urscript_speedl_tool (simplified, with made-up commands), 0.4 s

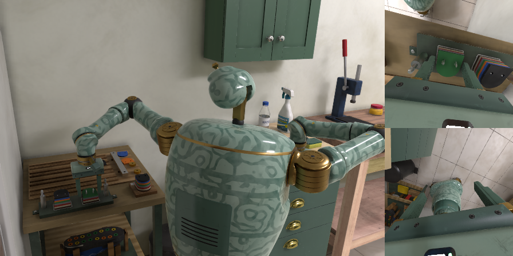R 428 628 1242, 0 100 0, 87 0 -49, 110. L -374 654 1126, 0 100 -1, -91 0 -42, 62. Base. Camera 1564, 1 33 94, 100 -2 0

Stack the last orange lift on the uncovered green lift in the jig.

right: speedl(in_tool([0.000, 0.000, 0.000, 0.00, 0.00, 0.00]), a=5)
right: rq_move(0)
left: speedl(in_tool([-0.003, -0.001, -0.075, 0.00, 0.00, 0.02]), a=5)
left: rq_move(112)
set_base([0.000, 0.000, 0.000])
